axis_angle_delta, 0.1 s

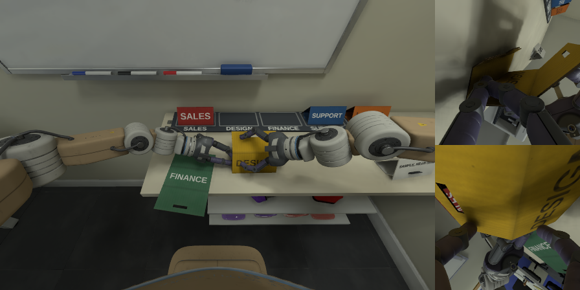R 428 -86 832, 43 65 -62, -82 -1 -58, 70, tips 0 -44 146, 0 43 146. L 425 -64 801, 1 -93 -36, 35 -34 88, 0, tips 0 -18 141, 0 -27 158. Base. Head 0 50. Camera 111 0 1241, 64 0 -77, 0 -100 0

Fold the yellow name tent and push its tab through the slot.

right position: 0.3 0.0 -0.7; rotation: -0.35 0.93 -0.15 9.3; gripper: 7.1; thumb: 0.0 0.0 0.1; index: 0.0 0.0 0.0
left position: -0.1 0.0 -0.6; rotation: 0.99 -0.06 0.12 0.8; gripper: 0.0; thumb: 0.0 -2.4 -1.9; index: 0.0 0.5 0.0
base: 0.0 0.0 0.0
head: -0.1 0.0
